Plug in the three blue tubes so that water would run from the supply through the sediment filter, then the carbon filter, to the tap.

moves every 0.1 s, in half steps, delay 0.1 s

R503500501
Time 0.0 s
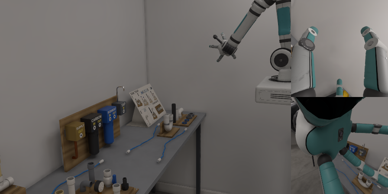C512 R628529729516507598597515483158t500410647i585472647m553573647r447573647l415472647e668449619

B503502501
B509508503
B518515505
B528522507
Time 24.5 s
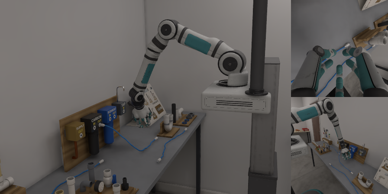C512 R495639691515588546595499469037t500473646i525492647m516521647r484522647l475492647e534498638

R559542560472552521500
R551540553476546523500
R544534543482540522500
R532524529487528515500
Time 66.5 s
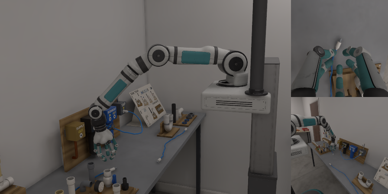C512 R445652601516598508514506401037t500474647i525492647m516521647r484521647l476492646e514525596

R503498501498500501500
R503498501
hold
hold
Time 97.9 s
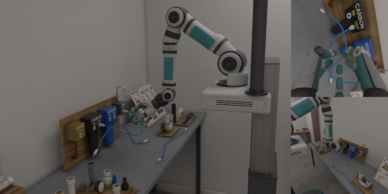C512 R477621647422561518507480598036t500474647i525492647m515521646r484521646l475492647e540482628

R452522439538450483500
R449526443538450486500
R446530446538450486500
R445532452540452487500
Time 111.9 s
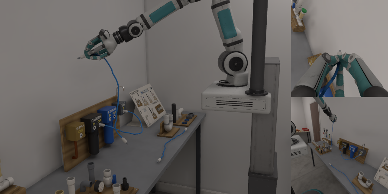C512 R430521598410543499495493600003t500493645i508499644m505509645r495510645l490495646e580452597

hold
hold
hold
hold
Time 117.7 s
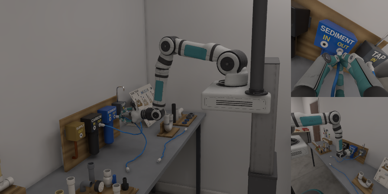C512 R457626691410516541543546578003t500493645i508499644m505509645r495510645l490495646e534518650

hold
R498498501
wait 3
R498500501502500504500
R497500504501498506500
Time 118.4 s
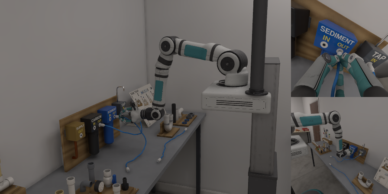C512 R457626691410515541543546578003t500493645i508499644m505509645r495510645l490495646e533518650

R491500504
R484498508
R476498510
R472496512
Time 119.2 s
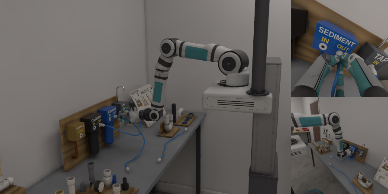C512 R455627692409514540542547578003t500493644i508499644m505509645r495510645l490496646e533521650

hold
R479498511t500534467i457512447m475463448r526462449l544516445
R489498505t500530473i460511457m477466457r523465458l541515455
R500498500t500526479i465510466m479469466r521469467l537514464
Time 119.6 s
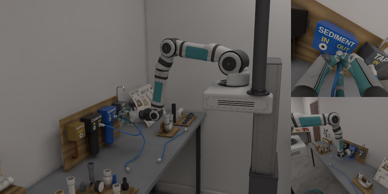C512 R455627692409514540542547578003t500493644i508499644m505509645r495510645l490496646e533520650

R510498497498500501500t500521484i470508474m483474474r517473475l531512472
R509498496t500517489i476506482m487479482r513478482l525510480
Rt500515490i478505484m488481484r512480484l523509483
Rt500514491i480505486m489483486r511482486l521509485
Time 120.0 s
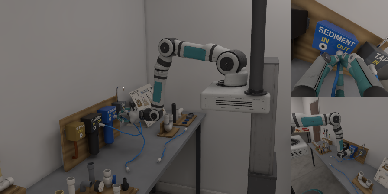C512 R455627692409514540541547578004t500493645i508499645m505509645r495510645l490495646e533520650

Rt500513491i481505487m490484487r510483487l519508486
R504496498t500513492i482505488m490485488r510484488l518508487 B500500500
hold
hold
hold
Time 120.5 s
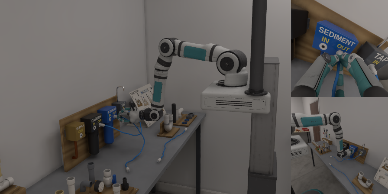C512 R455627692409514540541547578004t500492645i508499645m505509645r494511645l491495646e533519650

R502498499
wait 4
Rt500509493i486503490m492488490r508486490l515507489
Rt500498498i499499497m500498497r501496496l502503496
Rt500486501i512495501m508509501r493507500l489498500
Rt500483502i516494502m510512502r491510501l485497501
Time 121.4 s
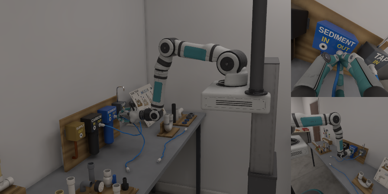C512 R455627692409514540541547578007t500490645i510498644m506510644r493511645l490495645e533520650

Rt500486502r490511502l484497502
Rr495507501l491498501
Rr498502501l497499501
hold
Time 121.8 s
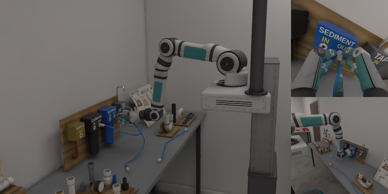C512 R455627692409514540541547578036t500474647i524492647m515521647r484521646l475492646e533520650

R512496496499500498500
R525494492498500496500
R540486487496502493500
R550474484491504487500
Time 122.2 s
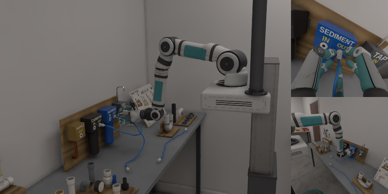C512 R457626691410515540542547577037t500474647i525492647m516521647r484521647l475492647e534518651

R551460486490504485500
R547450490492502484500
R547446490496502487500
R552446483496504491500
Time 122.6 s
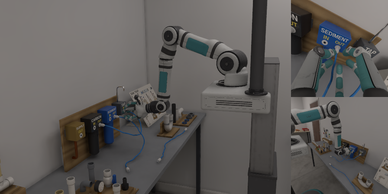C512 R469617688413529541550547573037t500474647i525492647m516521647r484521647l475492647e541497648

R564468472494504492500
R581500464490504489500
R589522462488506486500
R589530462486506485500
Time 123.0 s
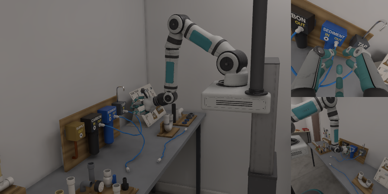C512 R485614681418538542556546568037t500474647i525492647m516521647r484521647l475492647e547488646

R585530464487506487500
R578526468489506487500
R561518474491506491500
R541510484495504494500
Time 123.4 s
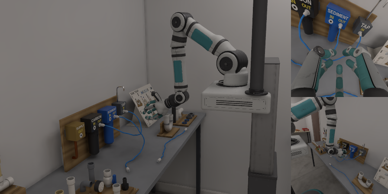C512 R502620673424550541564546561037t500474647i525492647m516521647r484521647l475492647e550487648

R521504492
R507500496499500498500
hold
hold
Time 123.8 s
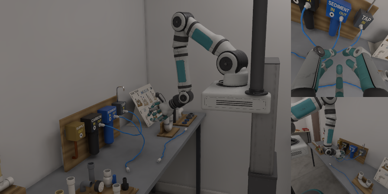C512 R506622672426553541566546560037t500474647i525492647m516521647r484521647l475492647e550487649

hold
R504500500
R506502499501498497500
R509508500503498492500
R512514501504496487500
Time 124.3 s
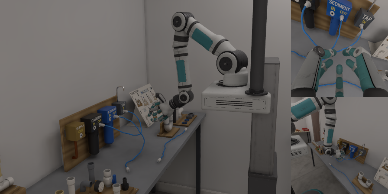C512 R507622672426554541566544561037t500474647i525492647m516521647r484521647l475492647e551487649

R515518499507494483500
R521520496510492479500
R524524495510488475500
R529528495511486472500
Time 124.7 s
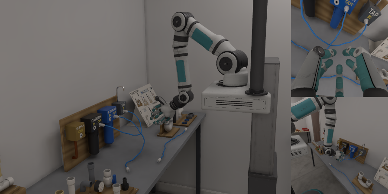C512 R511628671433563540568528568037t500474647i525492647m516521647r484521647l475492647e551487649

R533530495509486469500
R536534491510484466500
R539534489509478464500
R544534485507476461500
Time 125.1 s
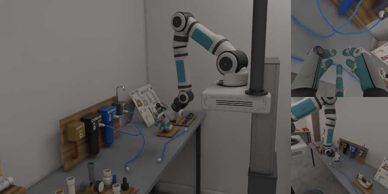C512 R519636669446575537562506578037t500474647i525492647m516521647r484521647l475492647e551487649

R549534482506474459500
R552534479503472461500
R553530476500468460500
R555528471497466459500
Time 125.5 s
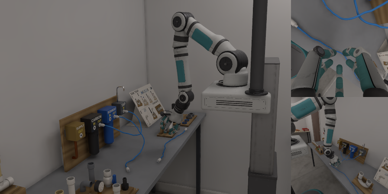C512 R531644664464589529542487590037t500474647i525492647m516521647r484521647l475492647e551487649

R556526465496464460500
R557522462492462462500
R556516461487460464500
R555512457483458466500
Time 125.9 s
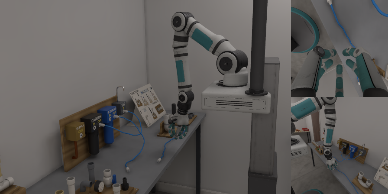C512 R543650656485598516509486599037t500474647i525492647m516521647r484521647l475492647e551487649

R553508454480458470500
R552504452478460473500
R549500451477460476500
R545496451474460479500
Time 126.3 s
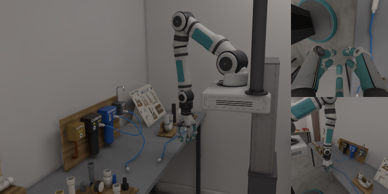C512 R554651646501600500480500598037t500474647i525492647m516521647r484521647l475492647e551487649

R540492451474464484500
R538488450473466487500
R534486452470466490500
R530484456470470493500
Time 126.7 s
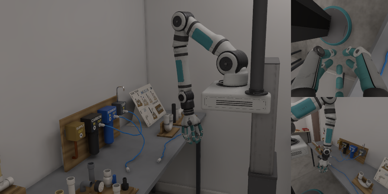C512 R564649633517596480452526584037t500474647i525492647m516521647r484521647l475492647e551486648

R526484458472472494500
R521484461474474497500
R518482464475478499500
R516482470478482500500
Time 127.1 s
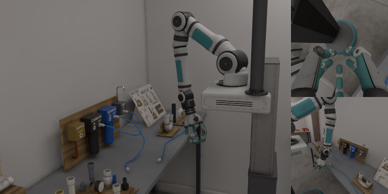C512 R568645624525590465438543566037t500474647i525492647m516521647r484521647l475492647e551486648

R514484475480486501500
R512488479485488501500
R509490482487490502500
R506492486489492501500
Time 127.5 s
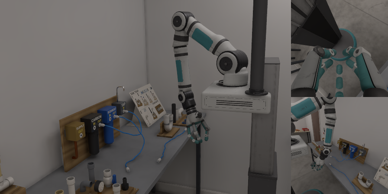C512 R570642619528586457432549555037t500474647i525492647m516521647r484521647l475492647e551486648

R505494493
hold
R502498499498500501500
hold
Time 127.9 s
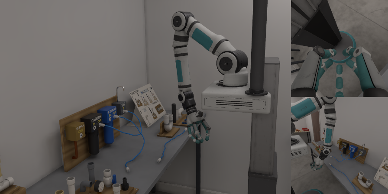C512 R571641618529584455431551551037t500474647i525492647m516521647r484521647l475492647e551487649

hold
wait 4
R490500498503494501500
R474500497504486503500
R451502495505476506500
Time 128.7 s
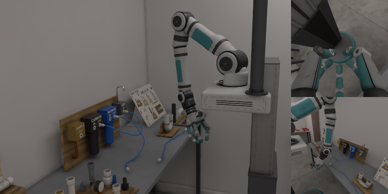C512 R569641618530585456429550549037t500474647i525492647m516521647r484521647l475492647e548486645

R428502494505468511500
R411500491506466513500
R402500491507468514500
R399500490505474515500
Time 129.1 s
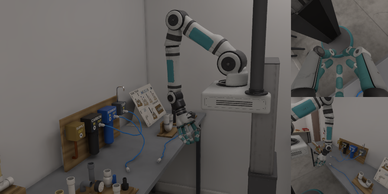C512 R554642617532588466417544535037t500474647i525492647m516521647r484521647l475492647e541485634

R400500492505478515500
R399500495504482516500
R399500495504484516500
R401502494503486514500
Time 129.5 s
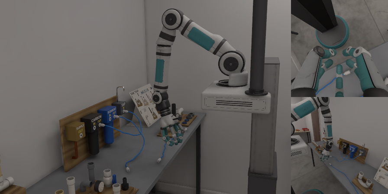C512 R528642615527594477407531519037t500474647i525492647m516521647r484521647l475492647e534485620

R401502494503488514500
R401504494503490514500
R401506494501490515500
R402508495500492513500
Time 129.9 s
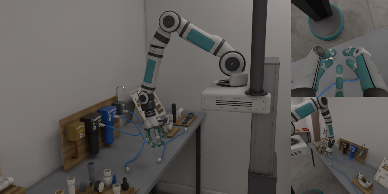C512 R505644613519596481403521511037t500474647i525492647m516521647r484521647l475492647e530489615

R401510494502492513500
R403514493502492513500
R405518494500494513500
R413522496500496513500
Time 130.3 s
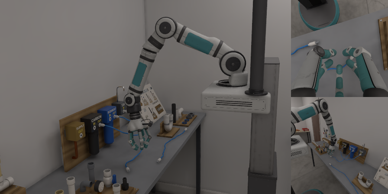C512 R482647612511598483401512505037t500474647i525492647m516521647r484521647l475492647e524498612

R427526496501496511500
R450522498
R473514500500498504500
R489506501
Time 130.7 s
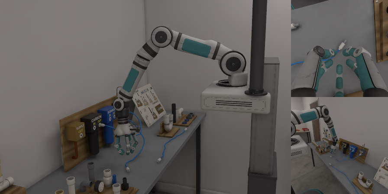C512 R467652611507598483400507502037t500474647i525492647m516521647r484521647l475492647e520506611

hold
hold
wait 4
R504496503
hold
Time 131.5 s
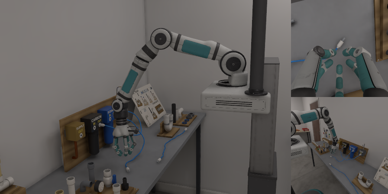C512 R466653611505598483400506502037t500474647i525492647m516521647r484521647l475492647e520507612

hold
hold
R504508498
R505520493
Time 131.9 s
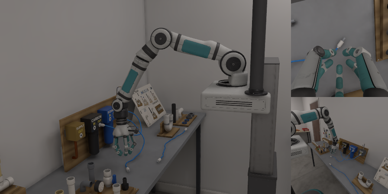C512 R466653611505598483400506502037t500474647i525492647m516521647r484521647l475492647e520507612

R511536486
R515552481498502501500
R515556481
R514552484
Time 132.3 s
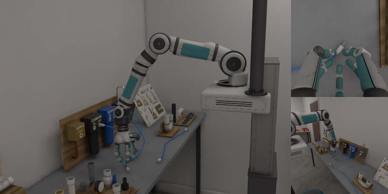C512 R468664607505598483400506503037t500474647i525492647m516521647r484521647l475492647e517515610

R509538491
R506524495
R504512498
R503506501
